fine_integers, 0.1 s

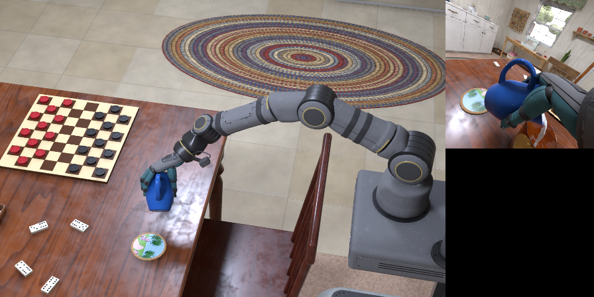R 693 69 112, 8 41 -91, 93 29 22, 62, tips 11 -2 105, 19 76 106, 3 71 106. Camera 267 1367 1569, 14 -71 -69, -98 -20 0
69252,6889,11168,-16762,-23764,-5881,6242,1147,-158,10538,1857,7552,10560,317,7135,10553

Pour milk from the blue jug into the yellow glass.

69234,6867,11419,-16613,-23475,-6172,4802,1441,3408,10438,1687,4860,10172,423,5700,10218
